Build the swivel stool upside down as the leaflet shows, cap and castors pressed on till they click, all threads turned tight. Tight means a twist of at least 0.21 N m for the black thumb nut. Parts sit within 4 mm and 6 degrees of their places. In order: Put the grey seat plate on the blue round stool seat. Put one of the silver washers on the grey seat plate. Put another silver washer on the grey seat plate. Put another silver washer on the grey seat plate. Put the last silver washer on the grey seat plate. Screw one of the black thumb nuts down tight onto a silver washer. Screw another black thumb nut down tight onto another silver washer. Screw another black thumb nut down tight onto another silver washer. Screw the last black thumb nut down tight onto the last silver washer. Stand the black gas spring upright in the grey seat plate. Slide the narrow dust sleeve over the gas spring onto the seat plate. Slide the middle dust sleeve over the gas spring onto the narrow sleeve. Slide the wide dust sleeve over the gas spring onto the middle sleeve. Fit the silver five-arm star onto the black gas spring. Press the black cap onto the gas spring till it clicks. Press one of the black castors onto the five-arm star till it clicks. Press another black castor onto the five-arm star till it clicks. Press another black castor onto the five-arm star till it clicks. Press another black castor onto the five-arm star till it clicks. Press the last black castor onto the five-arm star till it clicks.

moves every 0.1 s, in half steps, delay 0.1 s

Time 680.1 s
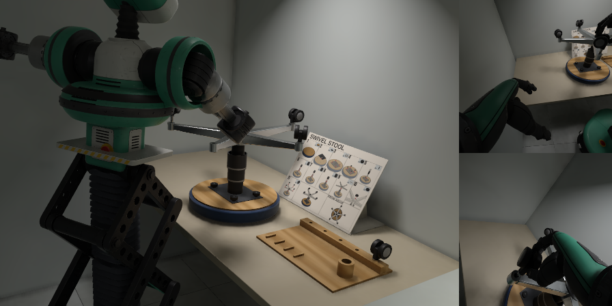C517 R452593702503595530529470591034t514522624i523565625m504578626r490543556l478542551e510592625 L355598739533588466428500430093t515507624i524399625m506399625r490460566l479461559e314542659

R496502502
R498506500
R498510498
R500510498
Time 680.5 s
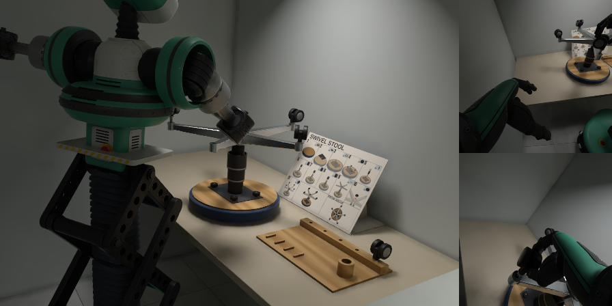C517 R451593702503595530529470591034t514522624i523565625m504578626r490543556l478542551e509592625 L355598739533588466428500430093t515507624i524399625m506399625r490460566l479461559e314542659

R500510500
R500510500
R500510500
R500510500
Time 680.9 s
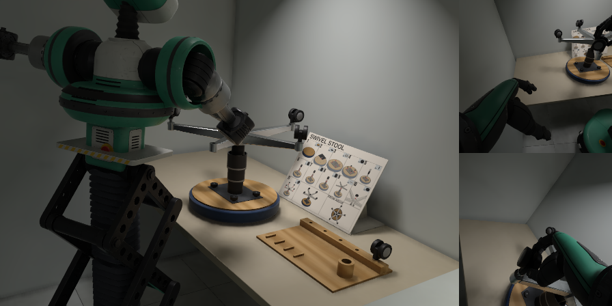C517 R451596702503595530529470591034t514522624i523565625m504578626r490543556l478542551e509593624 L355598739533588466428500430093t515507624i524399625m506399625r490460566l479461559e314542659

R502510500m500464482
R502510498
R500506498e506498500
Rt507548477i498490497
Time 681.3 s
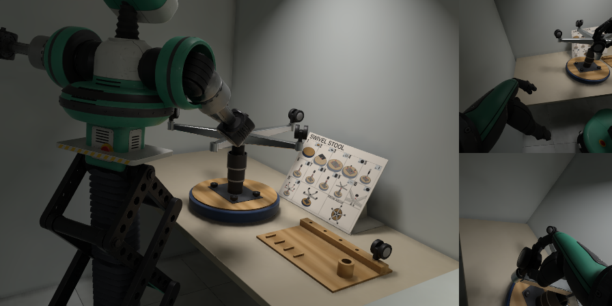C517 R451598702503595530529470591034t511523624i524563624m511579626r490543556l478542551e510594623 L355598739533588466428500430093t515507624i524399625m506399625r490460566l479461559e314542659

R502500500
R502500500t511547478
Rt513547478m492463482
hold
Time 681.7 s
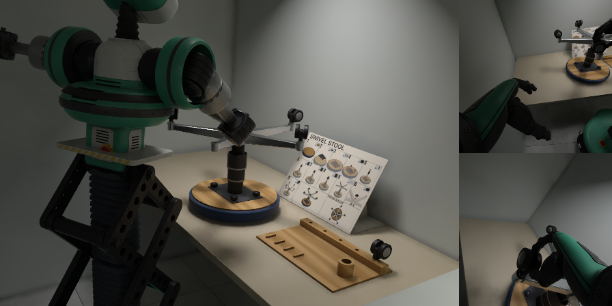C517 R451598702503595530529470591032t508524623i525563625m513578625r490543556l478542551e510593623 L355598739533588465428500430093t515507624i524399625m506399625r490460566l479461559e314542659

hold
Rt509548476i498487495
hold
hold
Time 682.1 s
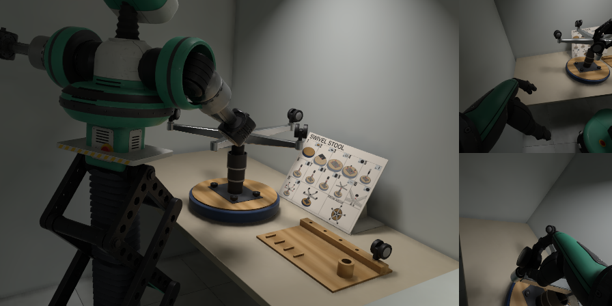C517 R451598702504595530529470591034t515523624i523565625m506577625r490543556l478542551e510593623 L355598739533588465428500430093t515507624i524399625m506399625r490460566l479461559e314542659

hold
hold
hold
R496506500
R494514500500500498500
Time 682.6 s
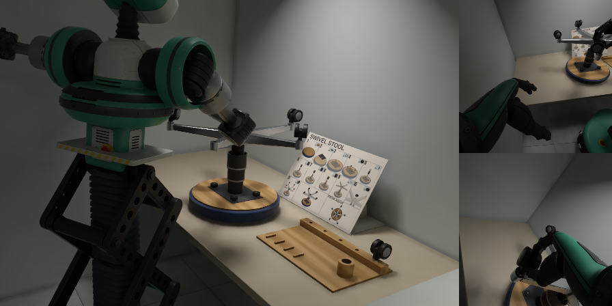C517 R451598702504595530528470591034t515523624i523565625m506577625r490543556l478542551e510593623 L355598739533588466428500430093t515507624i524399625m506399625r490460566l479461559e314542659

R494522500
R496522500498500496500
R498524500t503548477i499484495
R498524500500500496500
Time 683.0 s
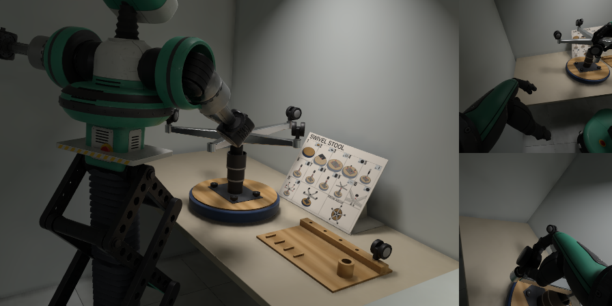C517 R449601702505595530528470591034t517523624i523566625m505577625r490543556l478542551e509594623 L355598739533588466428500430093t515507624i524399625m506399625r490460566l479461559e314542659

R500524500
R500524500498502496500
R502526500
R502526502
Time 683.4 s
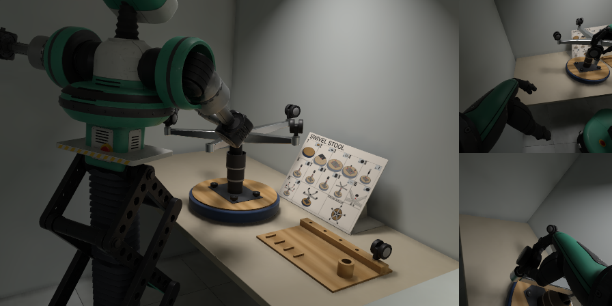C517 R448604702507595530527469591034t518524624i523566626m506578625r490543556l478542551e508595623 L355598739533588466428500430093t515507624i524399625m506399625r490460566l479461559e314542659

R506528502t504548476i497478490m500468489
R506530500496500500500
hold
hold
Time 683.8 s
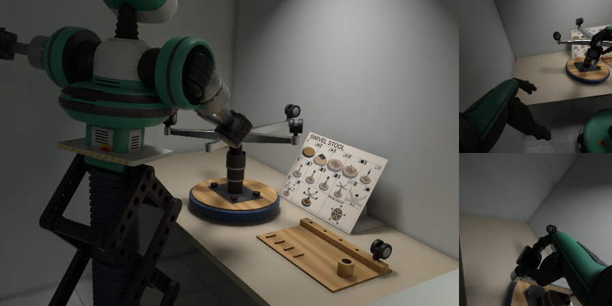C517 R448604702508595531527468591034t518524624i523567625m508579625r490543556l478542551e508595623 L355598739533588466428500430093t515507624i524399625m506399625r490460566l479461559e314542659

hold
R508496504494500502500
R516490501494500504500
R518480503496500506500
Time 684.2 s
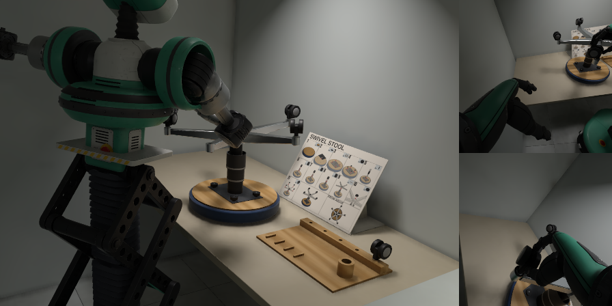C517 R449603702507595530528469591034t519524624i523567625m509578625r490543556l478542551e508595623 L355598739533588466428500430093t515507624i524399625m506399625r490460566l479461559e314542659

R518474499496500506500
R512478499t503547475i499493498m496462485
R504490500498498502500i500496500
R500498500t504545476i501501502m499461484
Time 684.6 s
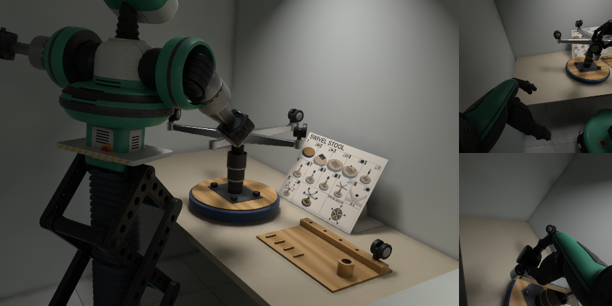C517 R451599702504596529528471592022t516529623i521550619m502581627r490543556l478542551e509594623 L355598739533588466428500430093t515507624i524399625m506399625r490460566l479461559e314542659

Rt505538481i501505503m505461484
Rt502533486i501507503m503463486l501500501
Rt499532485i500505502m500467488r500500501
Rm499465487
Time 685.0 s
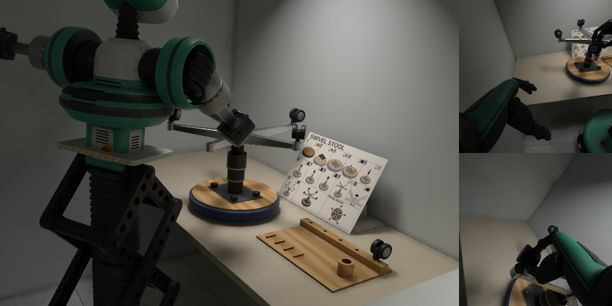C517 R452599702504596528528472592023t519530623i522554622m507581627r490543556l478542551e510594623 L355598739533588466428500430093t515507624i524399625m506399625r490460566l479461559e314542659

Rt499533485i500500499m498463486
hold
Rt499529488i499495498m501466488
hold
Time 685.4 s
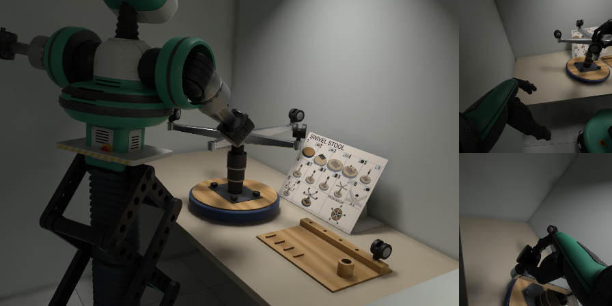C517 R451599702504596528528472592024t518529623i522555622m506581627r490543557l478542552e510594623 L355598739533588466428500430093t515507624i524399625m506399625r490460566l479461559e314542659

hold
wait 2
R502504500t498521493i500499500m499478494
Rt499505499m500494499
Rt500499500i500501500m500501500
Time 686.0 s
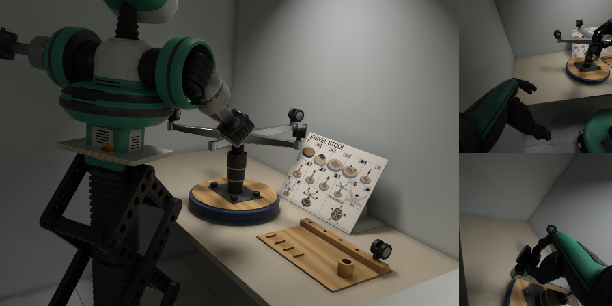C517 R451599702504596528528472592024t519528624i522553622m508581627r490543557l478542552e509594623 L355598739533588466428500430093t515507624i524399625m506399625r490460566l479461559e314542659

R502502500t500499500i500502500m500501500
R502500502t500499500i500503500m500501500
Rt500498500i500503501m500502500
R502498500t499491499i500514502m500505499r500500502l500499501
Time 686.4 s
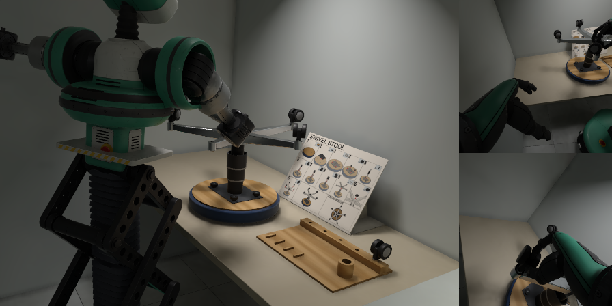C517 R451599702504596528528472592029t519526624i522555621m507584627r490543557l478542552e509594623 L355598739533588466428500430093t515507624i524399625m506399625r490460566l479461559e314542659

R502494500t497485500i501526503m500510498r500498503l500498503
R500480500t497484500i501534501m499512498r500497504l501497504
R502464500i501520501m499506499r500498504
R512448499i501505500m499500500r500498503l501499503
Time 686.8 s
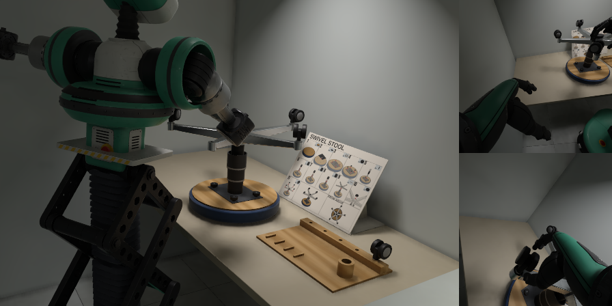C517 R452596702504596528528472592066t516510624i523586625m507595625r490540561l479539555e509594624 L355598739533588465428500430093t515507624i524399625m506399625r490460566l479461559e314542659

R528442497t499499500i501497501m500496500r500500502l500500502
R562446495m500495500r500500502l500500502e538478492
R594452493m500495500e559480473
R616456492m500495500r500500502l500500502e568482456
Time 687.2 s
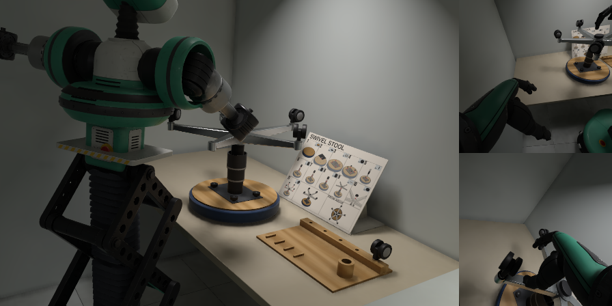C517 R458587702504596528528472592067t515507624i524586625m507592625r490539564l479539558e513590625 L355598739533588465428500430093t515507624i524399625m506399625r490460566l479461559e314542659

R624456490r500501501
R625458486502502500500r500501501
R625464480
R625472470
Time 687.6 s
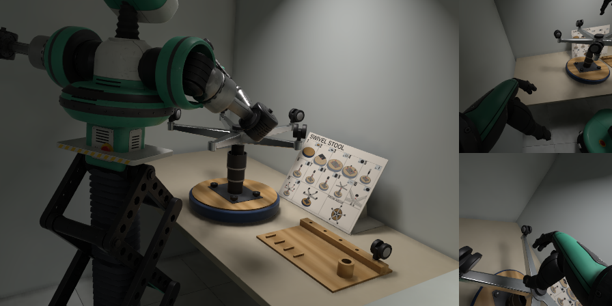C517 R487577699504596528529472592064t515507624i524586625m506587625r490540566l479539560e526586615 L355598739533588465428500430093t515507624i524399625m506399625r490460566l479461559e314542659

R624482462500502500500
R622494452500506498500
R619502444500508498500e543488394
R613512436500508498500e536484382
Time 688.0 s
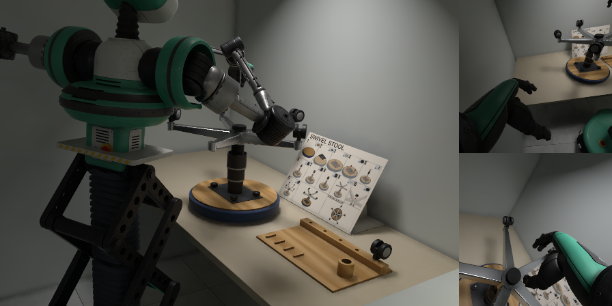C517 R513574691505596528531472591064t515507624i524586625m506587625r490540566l479539560e537585597 L355598739533588465428500430093t515507624i524399625m506399625r490460566l479461559e314542659

R609518430502508498500
R604526425502508498500
R602530423500510500500
R596530425500508500500e488480386
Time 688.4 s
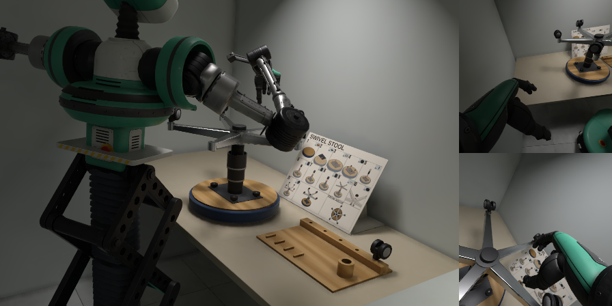C517 R536579676507596529536471589064t515507624i524586625m506587625r490540566l479539560e543580571 L355598739533588465428500430093t515507624i524399625m506399625r490460566l479461559e314542659

R591528429500508498500e468518418
R560520453
hold
hold
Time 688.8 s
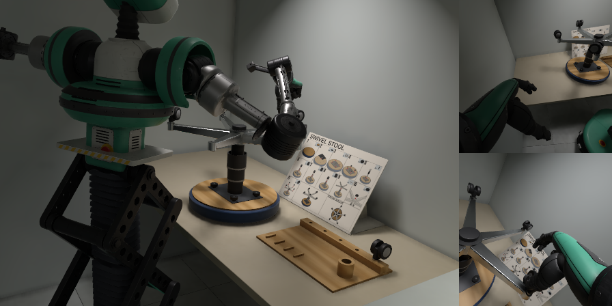C517 R552584664509595529540470587064t515507624i524586625m506587625r490540566l479539560e538581552 L355598739533588466428500430093t515507624i524399625m506399625r490460566l479461559e314542659

R500502500
hold
hold
R541512470500504500500
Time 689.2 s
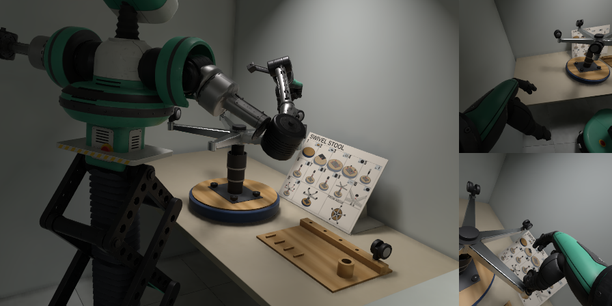C517 R552584664509596528540471587064t515507624i524586625m506587625r490540566l479539560e538581552 L355598739533588465428500430093t515507624i524399625m506399625r490460566l479461559e314542659

R581526438500508498500
R600538421500508498500
R598542419502508498500
R596548419500510500500
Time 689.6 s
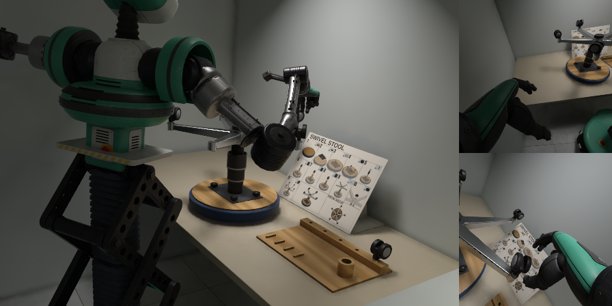C517 R565589654511595528543470585064t515507624i524586625m507587625r490540566l479539560e532586546 L355598739533588465428500430093t515507624i524399625m506399625r490460566l479461559e314542659

R592554421500510498500
R586562424500512498500
R580570422500516498500
R574576422500520498500
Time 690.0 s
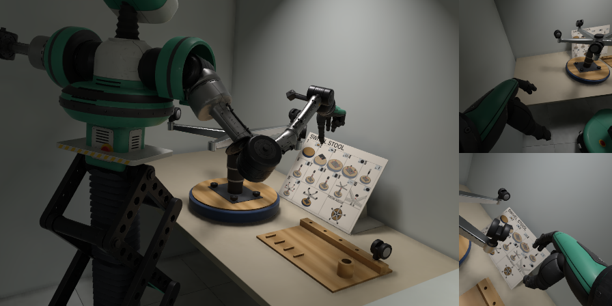C517 R587602635513595527550470581064t515507624i524586625m507587625r490540566l479539560e522593540 L355598739533588465428500430093t515507624i524399625m506399625r490460566l479461559e314542659

R570582422502520496500
R564588425502522496500
R558594427500522496500
R555596431500522496500
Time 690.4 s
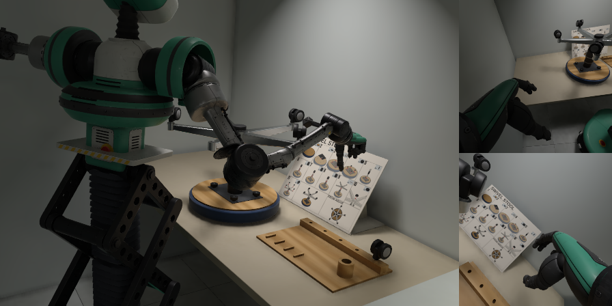C517 R601620619519595526561468572064t515507624i524586625m507587625r490540566l479539560e515598538 L355598739533588466428500430093t515507624i524399625m506399625r490460566l479461559e314542659

R551600431502522496500
R551600431502522496500
R551600431502520498500
R551600431500520496500
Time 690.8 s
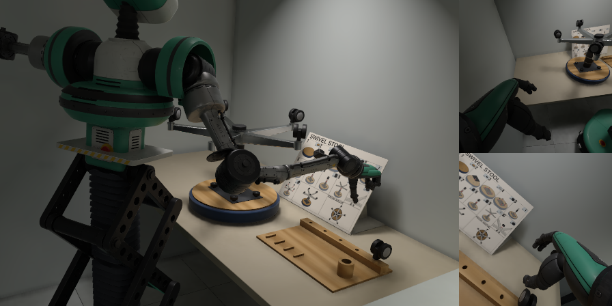C517 R612641604525594524570466562064t515507624i524586625m507587625r490540566l479539560e510602539 L355598739533588466428500430093t515507624i524399625m506399625r490460566l479461559e314542659

R549600431500522496500
R545592438502520496500
R539578446502518498500
R528558463500512498500
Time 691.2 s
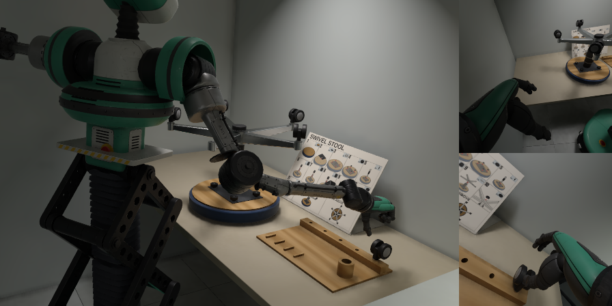C517 R622662590529593521578464552064t515507624i524586625m507587625r490540566l479539560e512604544 L355598739533588466428500430093t515507624i524399625m506399625r490460566l479461559e314542659

R517540479500508498500
R508520492
hold
hold
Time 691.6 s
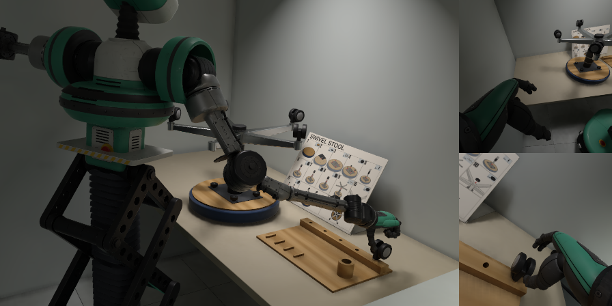C517 R625669586531593520580464548064t515507624i524586625m507587625r490540566l479539560e515605550 L355598739533588466428500430093t515507624i524399625m506399625r490460566l479461559e314542659

hold
hold
R500514508498498498500
R497528512498496498500
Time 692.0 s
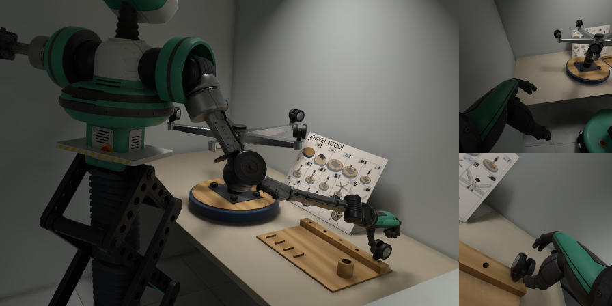C517 R625669586531593519580463548064t515507624i524586625m507587625r490540566l479539560e515605550 L355598739533588466428500430093t515507624i524399625m506399625r490460566l479461559e314542659

R496536508
R500534502
R500522500
hold
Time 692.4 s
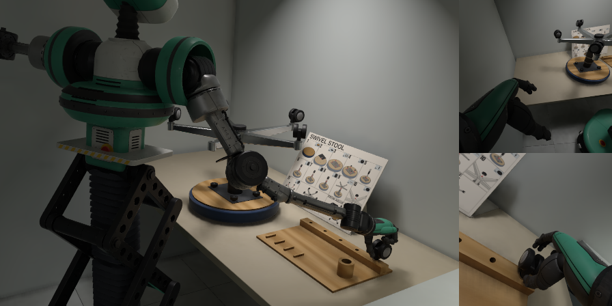C517 R624676588531593520578463550064t515507624i524586625m507587625r490540566l479539560e516606556 L355598739533588466428500430093t515507624i524399625m506399625r490460566l479461559e314542659

hold
hold
Rt500506500i500495500m500494500
Rt500512500i500489500m500489500
Rt500513500i500488500m500488500
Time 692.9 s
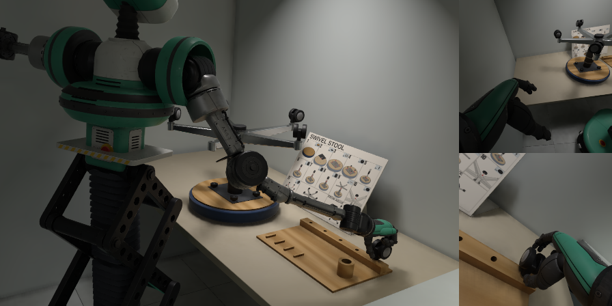C517 R624677588531593520578463550058t515511624i524583625m506583625r490540566l479539560e516606556 L355598739533588466428500430093t515507624i524399625m506399625r490460566l479461559e314542659

Rt500499500i500488500m500488500
Rt501509499i499496499m500497499
Rt502531493i498489497m499489496r500500498l500501498
Rt505550484i498481495m499482493r500500497l501500497
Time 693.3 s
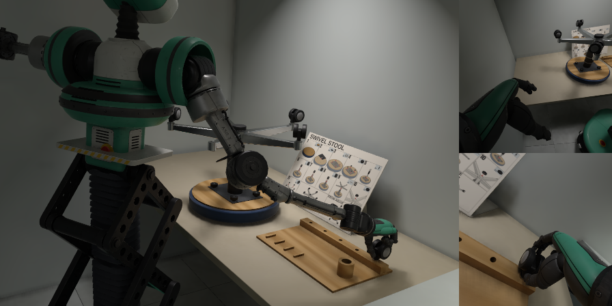C517 R624677588531593520578463550050t515512624i524576625m507577625r490540566l479539560e516606556 L355598739533588466428500430093t515507624i524399625m506399625r490460566l479461559e314542659

Rt506552481i498476494m499478492l501500497
Rt506552479i498474493m499474491r500500497l501501497
Ri498473493r500500497l500500498
Rm499474490l500500498
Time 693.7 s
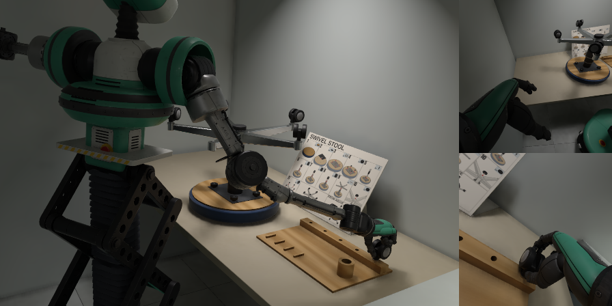C517 R624677588531593519579463550046t515515624i523575625m507577625r491540562l479540556e516606556 L355598739533588466428500430093t515507624i524399625m506399625r490460566l479461559e314542659

Rt506552478r500500497l500500498
hold
R502494500i497475493r499501497l500501498
R502482502
